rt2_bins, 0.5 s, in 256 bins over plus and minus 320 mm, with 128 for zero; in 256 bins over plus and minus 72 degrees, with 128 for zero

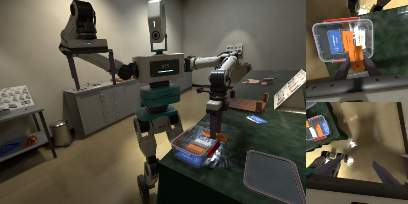R 347 -413 377, 0 0 -100, 0 -100 0, 128. L 523 54 106, 0 0 -100, -46 89 0, 54. Base. Camera 970 -407 464, -89 33 -30, 37 93 -8

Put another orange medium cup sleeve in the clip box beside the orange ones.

0 128 128 128 128 128 128 0 111 106 127 128 128 123 166 128 128 128
